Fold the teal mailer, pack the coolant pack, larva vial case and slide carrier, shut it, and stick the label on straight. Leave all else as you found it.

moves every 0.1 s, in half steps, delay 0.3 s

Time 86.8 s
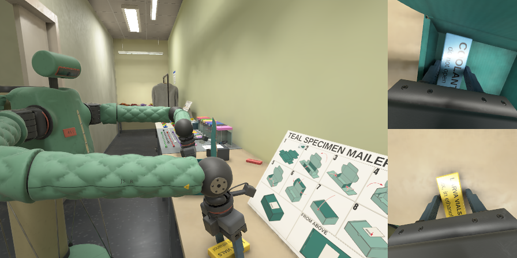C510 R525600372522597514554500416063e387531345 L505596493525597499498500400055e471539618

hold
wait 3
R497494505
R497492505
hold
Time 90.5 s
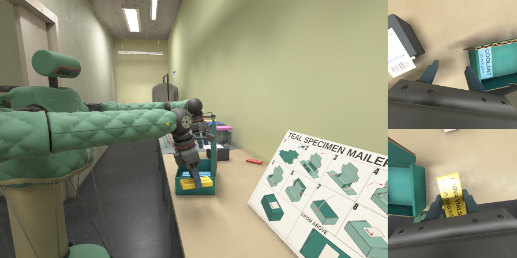C510 R504575425525597506522500402047e389517347 L520572531522597488452500412063e456530654

R498508610500520500500e581492559 L606518522500512498500
R506530604500514500500e582504563 L605524509500506498500
R506532581500510500500e568510554 L606524501
R501518539 L605526497500502498500
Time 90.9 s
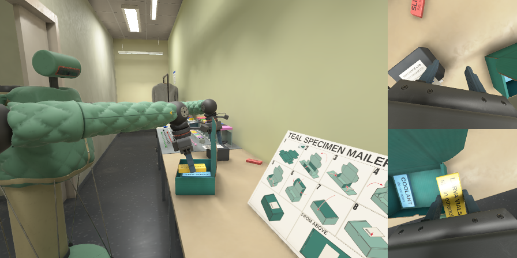C510 R502572449526597501504500400047e403514357 L541575541520597484438500421063e457532651

L605524497
L605526499e537518408
L606526503500500498500e537516400
L605530507e537516389
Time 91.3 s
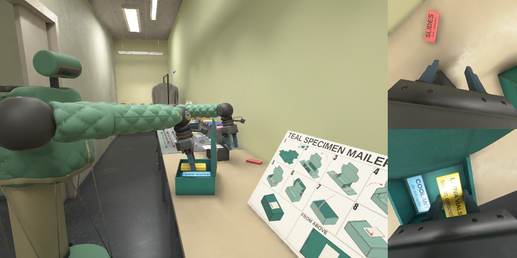C510 R503578462526597499498499400047e410514363 L564581542519597483436499423063e463535639

L580526508
L542512503
hold
hold
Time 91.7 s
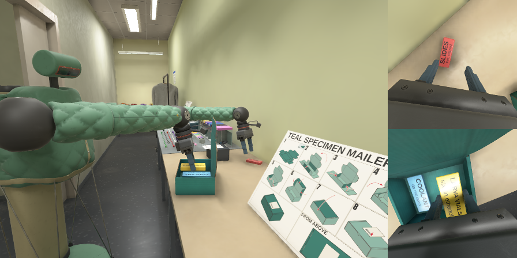C510 R503578462526597499498500400047e410514363 L585588543519597483436499423063e469536623

hold
hold
hold
R500500498 L498500498
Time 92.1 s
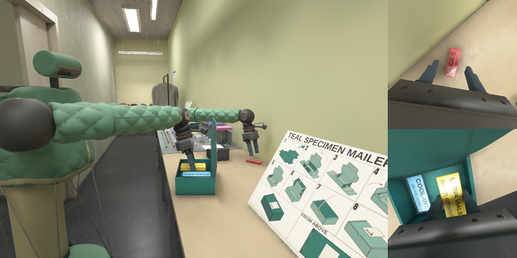C510 R502577462526597499498500400047e410514363 L588588544520597483436500423063e470536622

L498498498
R498498500
hold
hold
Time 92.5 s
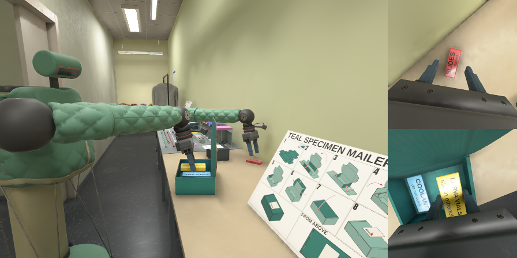C510 R503578461526597499498500400047e410515363 L589589543520597483436500423063e470537621

R506506499 L498514500500500500496
R513520499 L496530499
R510544500 L497542497500500500496
R504562501e516534510 L497538497500500500496
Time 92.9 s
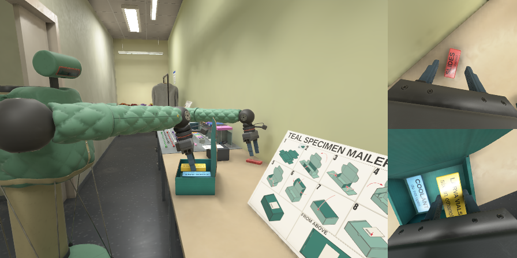C510 R503578461526597499498500400047e410515363 L589589543520597483436500423062e470537621

R498570502e516538510 L497530497500500500496
R496568499e514536509 L496522501500500500496
R496556501 L496510501500500500496
R498536500 L496502501500500500496
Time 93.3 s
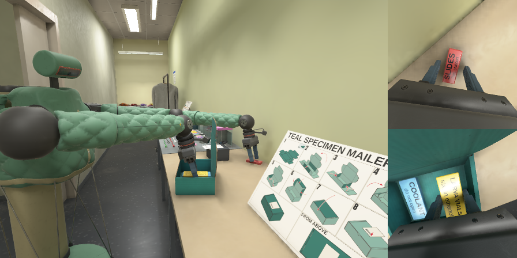C510 R505590461526597499498500400047e412520364 L588598542519597484436500423054e470541620

R498516502 L498494500500500498497
hold
R498498502500500500500
hold
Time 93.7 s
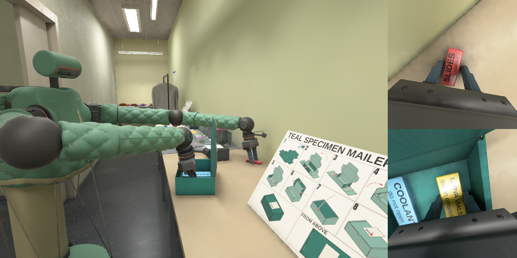C510 R505599461526597499498500400047e413524364 L588600542520597484436500423047e470542620

hold
R498498500
L497496503
L497494503
L497494503
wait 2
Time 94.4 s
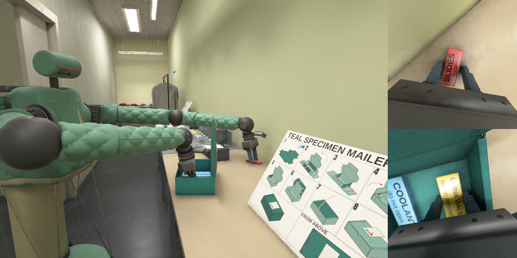C510 R505599461526597500498500400047e412524364 L588600543520597484436500423047e470542621

hold
R498498500500500500510 L498496500500500500496
R498498500500500500508
hold
R498498502 L498498502500500500496
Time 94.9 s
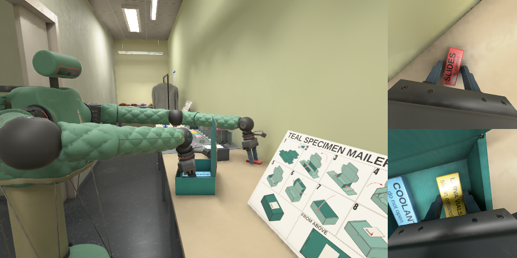C510 R505599461526597500498500400047e412524364 L588600543520597484436500423047e470542621

hold
L496496501498500500496
hold
L498496502500500500496
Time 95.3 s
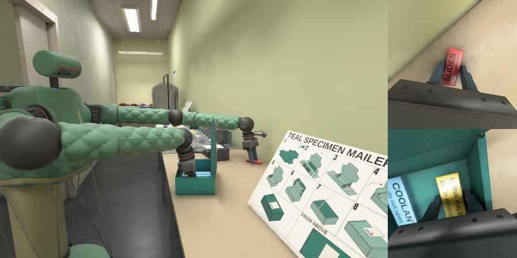C510 R505599461526597500498500400055e412524364 L588600543520597484436500423039e470542621

hold
L498496500500500500496
hold
hold
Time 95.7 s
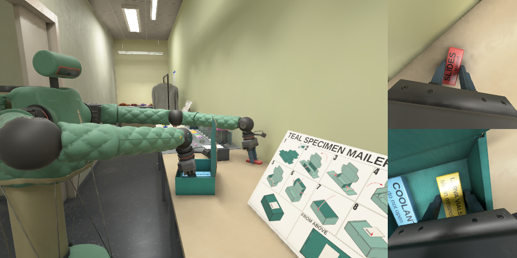C510 R505599461526597500498500400055e412524364 L588600543520597483436500423033e470542621

R498472502 L492474498
R494428501 L480434496
R488392499e496458501 L459406491500496500500e498462508
R479382495500498500500e489450495 L430410491500492500500
R476406470500488500500 L407428494500490500500
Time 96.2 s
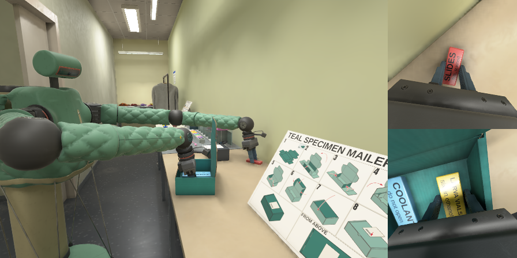C510 R505596461526597500498500400055e412522363 L588597542520597483436500423032e469540622

R479446430500474500500 L398448498500488502500
R484476398500466500500 L394460497500486502500
R487486384500462500500e428516447 L390468496500486502500e480492553
R486488386500460500500e430514454 L387472499500486502500e477490548
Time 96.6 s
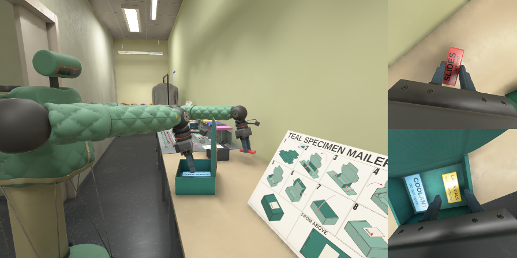C510 R501576457526597501504500400055e404515357 L573580541522596485440501420032e465533635

R486484386500460500500e432512458 L384474505500484502500e477492546
R487488413500470500500 L384476505500484502500e479498540
R493492457498484500500 L385478501500484502500e480500536
L387482493500482502500e487498524
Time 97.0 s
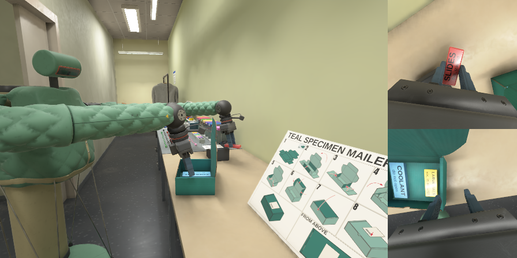C510 R498573434525597508531500405055e386517346 L551574540523596487449500414032e459530649

Re517508508 L389484485500480502500e493496511
L394484472500480502500e500496500
L397484455500480502500e513498478
L408482434500480502500e527492455
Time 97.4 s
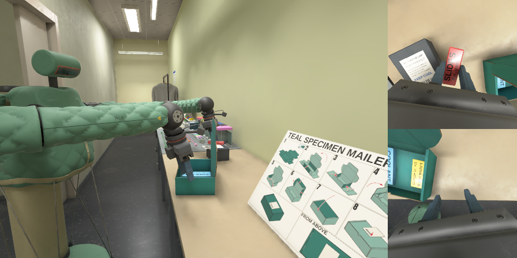C510 R497572425524597510541500409055e383517344 L528570539524596490460500408032e454528656

L426488418500480500500e537490435
L447494406500480500500e547498410
L466494394500482500500e550496394
Re511502507 L482500389500484502500e552496387
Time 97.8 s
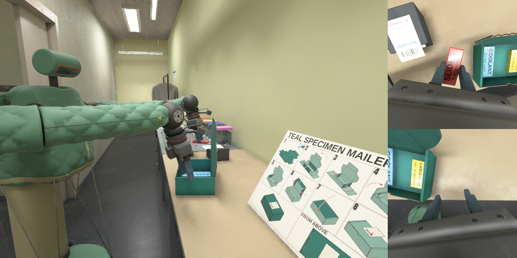C510 R497572425524597510541500409055e383518344 L508567528525597493474500403032e458525650

L488506389500486500500
L493508392498486500500
L494522396498486500500
L498532399498488500500e529520390
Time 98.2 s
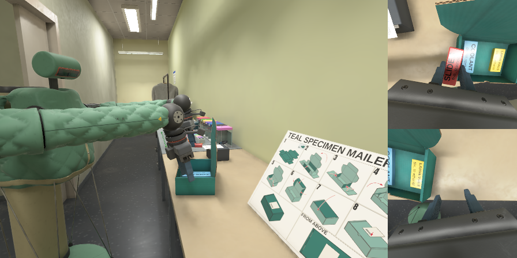C510 R498572425524597510541500409055e383517344 L502567506525597497487500401032e467523629

Re511506505 L503548402500490500500
L504544427
L501528467498498498500
hold
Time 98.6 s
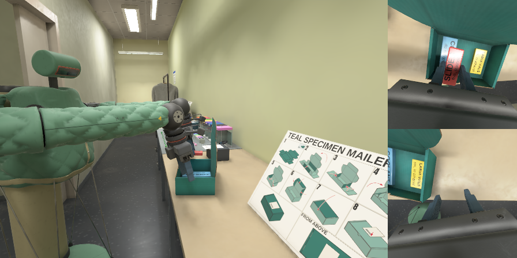C510 R498572425524597510541500409055e383516344 L502572484525597499496500400032e473526607

hold
L497496503
hold
hold
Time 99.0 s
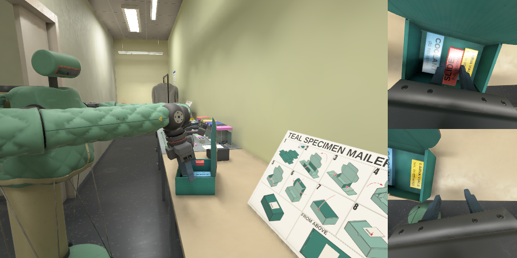C510 R498572425524597510541500409055e383518344 L503578477526597499498500400032e474529603

Re509506504 L500500500e501500488
hold
hold
hold
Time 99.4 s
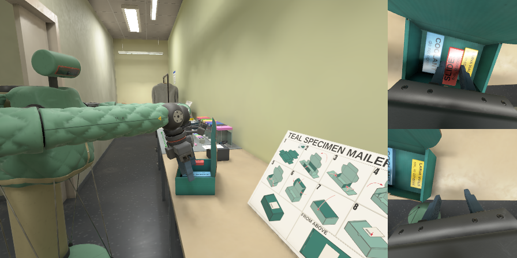C510 R497572425524597510541500409055e383518344 L503578477526597499498500400032e474529603

hold
L506506501
L510518502
L508542502
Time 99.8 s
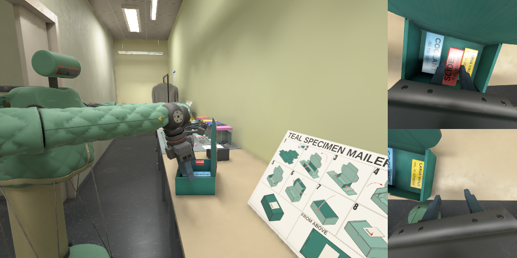C510 R497572425524597510541500409055e383518344 L503578477526597499498500400032e474528603

L503562503
L500574502
L498568502500500500500e500538492
R498496502 L498556502
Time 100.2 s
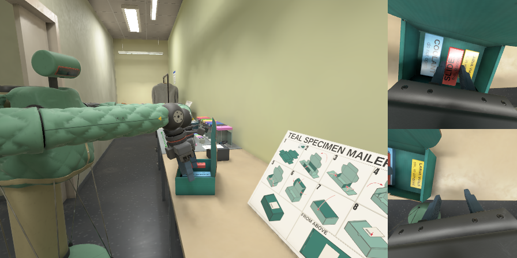C510 R497572425524597510541500409055e383518344 L505584476526597499498500400032e474533602

L498534502
L497514503
hold
hold
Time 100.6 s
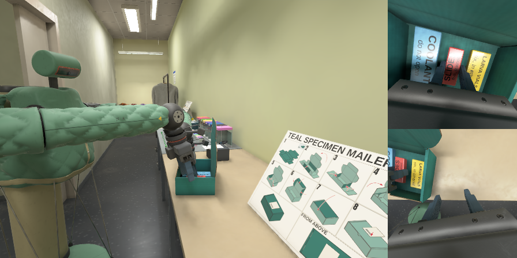C510 R497572425524597510541500409055e383518344 L505598476526597499498500400032e474539602

hold
R500496502500500500485 L498500502500500500510
L498500502500500500508
R497496503
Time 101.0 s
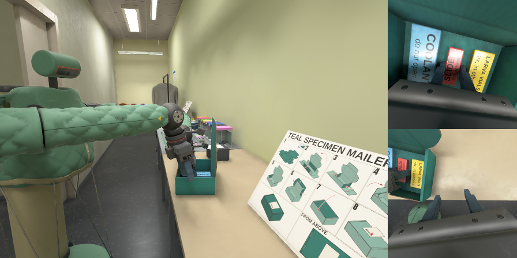C510 R497572425524597510541500409055e383518344 L505599477526597499498500400032e474539602

hold
R501490504498492502500 L498472502
R511482507495478503500 L496430501
R519474508495468505500e526502512 L489398504e501454494
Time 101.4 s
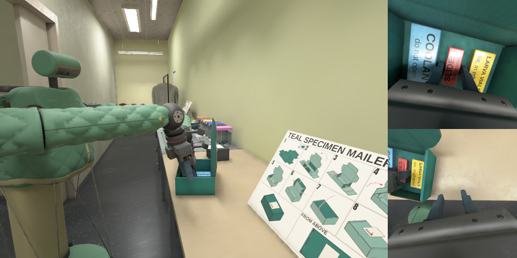C510 R497572425524597510541500409040e383518344 L505599477526597500498500400040e474539602

R521472509493464505500e540488523 L482390506e501448496
R523474507492464506500 L484404517502510502500
R525474508492464506500 L490440537503524503500
R525478506493464505500 L500468555503532505500
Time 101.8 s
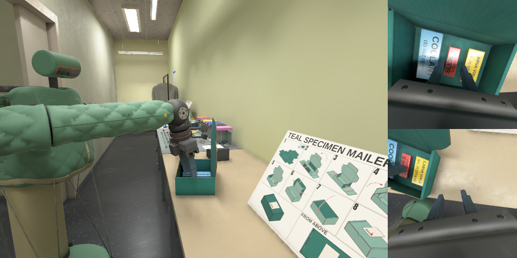C510 R501568426519598511558498418040e387516346 L503582477526597499498500400040e474530603

R525478508493464505500 L505478559505536505500
R525480506493464505500 L505482559505538505500
R526482504493464505500 L504484556505538505500e490498547
R527482500491464504500 L503482558505536505500e487496548
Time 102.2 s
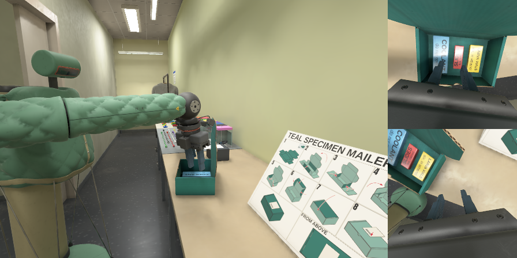C510 R506564427512599510577497436040e394514351 L503573486523597497477502403040e472527613

R528482502491464504500 L504482556505536505500e488498544
R527488500492466506500 L503488558505536505500
R532480503493464505500 L507480559505538505500
R530490503493464505500 L503488560505538505500
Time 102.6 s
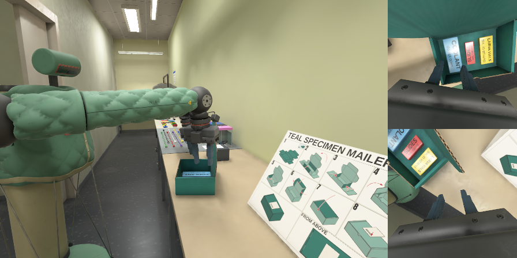C510 R512562427506600507591497458040e401512356 L503571497518598495452504412040e469525624

R531486501493464505500 L505482559505536505500
R529486508493466505500 L505480561505536505500
R523488524493472505500 L505482559505538505500
R516490540495482503500 L508482555505536505500
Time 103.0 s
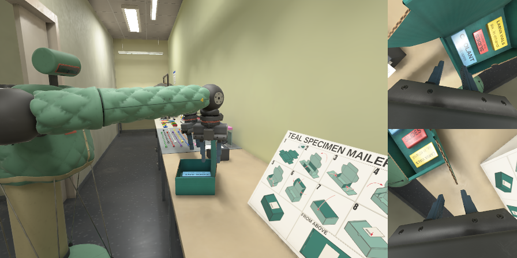C510 R519559427501600503599500483040e409509362 L505568509513599494430505428040e465525634

R507492551498492500500 L511482550505536505500
R503496544 L517482543505536505500
R499498524 L523482536505538505500e497494503
R497498505500500500500e515502518 L529482527505536505500
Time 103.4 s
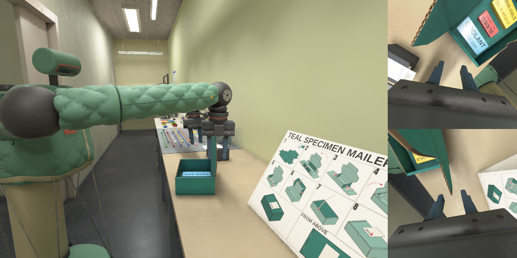C510 R523557434498600500600502498040e415509368 L507565521507600495414504450040e462524642

L539480519505536503500
L545476510505538503500
R498498502 L548480505505538505500
L546482494503534505500
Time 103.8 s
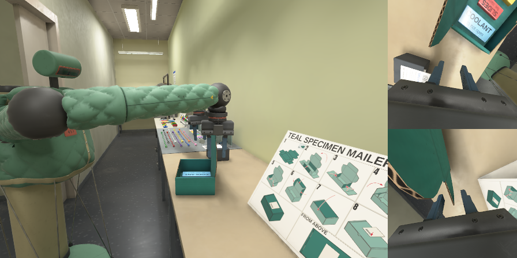C510 R523557437499600500600501498040e416508369 L514561527503600497403502474040e461522643

L540484478503526503500
L525488463502518500500
L507492448
L500496455e517496451
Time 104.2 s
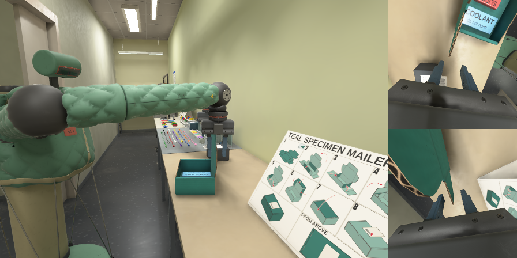C510 R523558437499600500600501498040e416508370 L523558526498600499400498498040e464521636

L497498477500500500500e512498466
Le506504483
L497496503
hold
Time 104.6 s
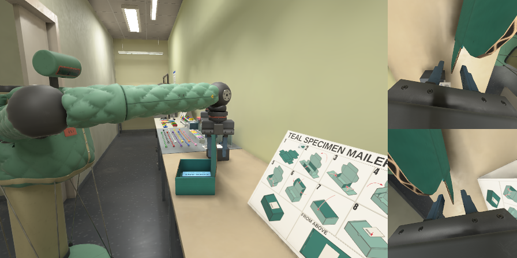C510 R523558437499600500600501498040e416508370 L525557517498600500400498502040e467519629

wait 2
R497496503 L495498503
hold
L497496503
hold
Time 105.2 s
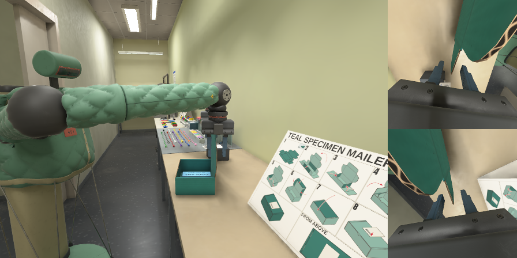C510 R523558437499600500600501498040e416508370 L525557517498600500400498502040e467519629

R498496502
R498496502500500500460 L498498502500500500460
hold
R496496501500500502500
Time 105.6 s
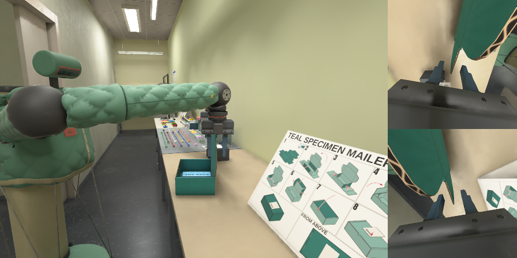C510 R523557437499600500600501498040e416508370 L525557517498600500400498502040e467519629

hold
R496496501500502500500 L496496501500498500500
R489496504499514496500 L487496501500486498500
R481496504499528494500 L479496501499472494500
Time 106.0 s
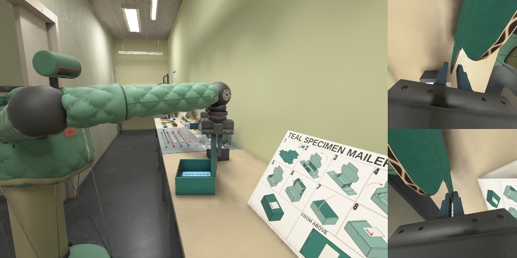C510 R523557437498600500600502498002e416508370 L525557517498600500400498502003e467519629

R474498505499534494500 L473496500499466494500
R474498505499536494500e492500492 L474498498499464494500
R476498507501536494500e495498495 L476498499499464494500
R475498509501536494500 L476498497497462493500
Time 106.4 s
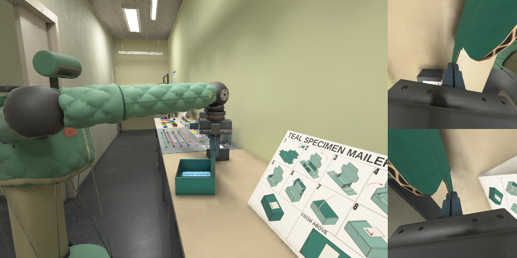C510 R521557438501600500599499485002e413508367 L522557517501600500401501489002e466519631

R475500509501538494500 L476500497497462493500
R475500511501538494500 L477500495497462495500
R477500511501536494500 L477500493497464495500
R479500512503536495500 L479500493497464493500
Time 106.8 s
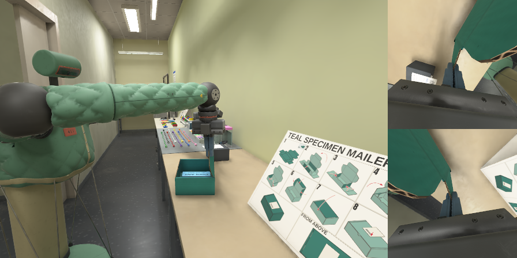C510 R516558438506600500591494460002e409507363 L517558517506600500407506463002e465518633

R479502512504536493500e497502497 L479500491495464493500
R479502514504536493500 L479502491495464493500e505504489
R480502516504536493500 L479502491495462495500e505504489
R480502516505536495500 L480502489495462495500e505502489
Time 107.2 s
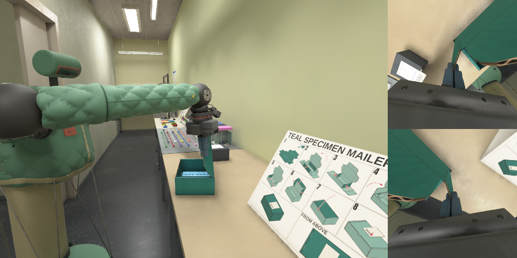C510 R512558440511599500578492437002e406507361 L513558515511599500420509441002e465519634

R482504515506536493500 L482502490495464495500
R482502516506536493500 L482502488493464494500
R484502517508536494500 L482502488493464494500
R484504517508536494500 L483502486493464494500
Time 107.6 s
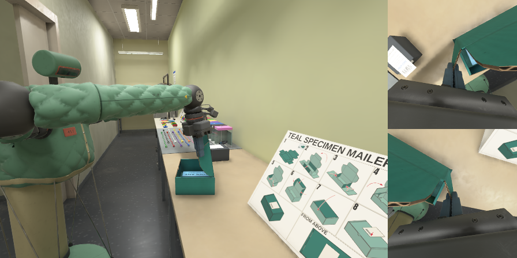C510 R508559443516599500558490419002e404507359 L509559513516599500439510421002e465518633

R486504517508536494500 L485502486493464494500
R488502518508536494500e509504506 L487502487491464494500
R490502518508534494500e509502506 L489502487491466494500
R489502520508534494500e511506507 L489502487491466494500
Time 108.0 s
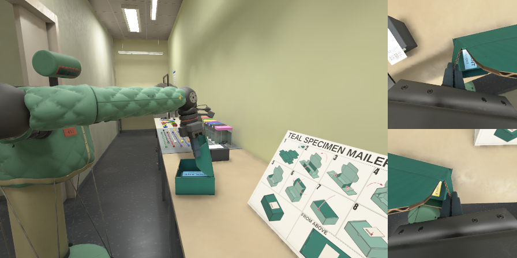C510 R505560446521598500535492406002e402508358 L506560509522598500462508408002e466519632

R489504520510536494500e509510504 L491502486489466493500
R492504519510536494500e509510504 L491502486489464495500
R492504519512534494500e511510507 L493502486489464495500
R492506519510532492500 L490504488490468492500
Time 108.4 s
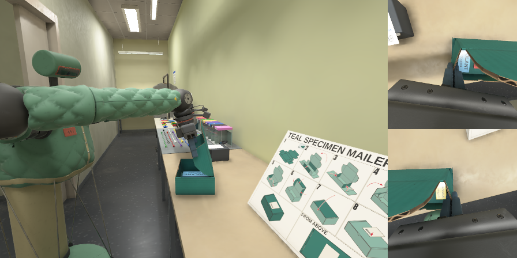C510 R504561449526596499510497401002e402507357 L504562506527596500486503401002e467519630

R485514511506520481500 L485512493492480482500
R476522505503508470500 L478520499496492470500e500504500
R473528502500500463500 L473524502500500463500
R473530500498496463500 L474528505500504461500
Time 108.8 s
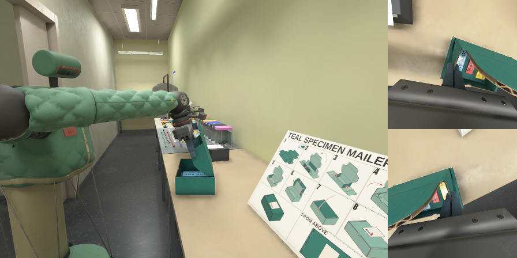C510 R502563452533594499486504401002e401509356 L503563503533595500510496401002e467521628

R478534499496496462500 L478532505500504463500
R482536500496496464500 L482532506500504463500
R484536500498496465500e476542480 L485532505502504464500
R486534499495496466500 L487530505502504466500e503518486
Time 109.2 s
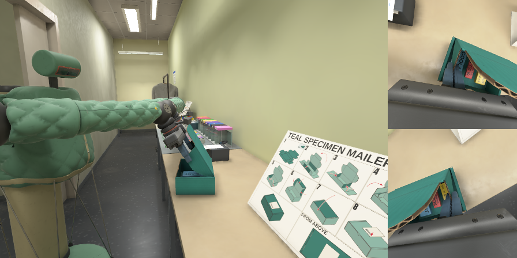C510 R498568452556583499488507401002e393515350 L498569503556583499508494401002e467522630

R488528497494494472500 L487526505503504470500e504514491
R490524498493494478500 L490520506505506477500
R494514499496496489500 L495510505503504486500
L497506503
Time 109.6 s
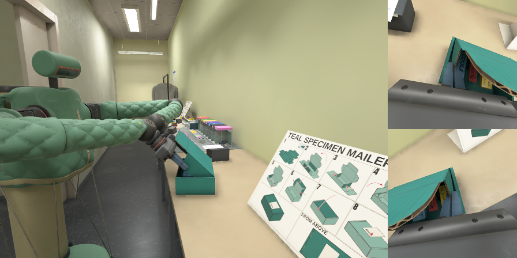C510 R495575452576565498492506401002e388523346 L496576504576566499504494400002e467524628

R498502502500500500500
hold
hold
hold
